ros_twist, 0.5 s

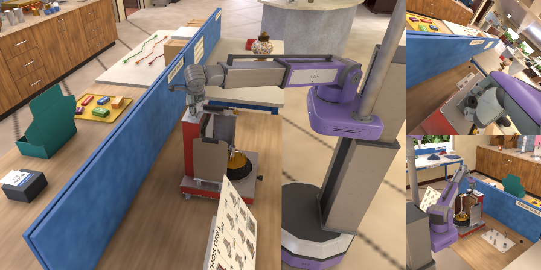R 662 326 419, 0 0 -100, 22 -98 0, 22, tips 15 28 122, 25 63 123, 6 66 122, -8 28 66, -17 30 58. Base. Camera 401 1303 1021, 18 -79 -59, -98 -21 -1

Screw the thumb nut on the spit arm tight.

twist: {linear: {x: 0.001, y: 0.002, z: 0.000}, angular: {x: 0.00, y: 0.01, z: 0.28}}
gripper: {position: 0.025}
thumb: {thumb_x: -0.003, thumb_y: -0.045, thumb_z: 0.015}
index: {index_x: 0.005, index_y: 0.028, index_z: 0.006}
middle: {middle_x: 0.001, middle_y: 0.019, middle_z: 0.006}
ring: {ring_x: 0.000, ring_y: 0.000, ring_z: 0.003}
little: {little_x: -0.001, little_y: 0.000, little_z: 0.001}
cmd_vel: {linear: {x: 0.000, y: 0.000}, angular: {z: 0.000}}
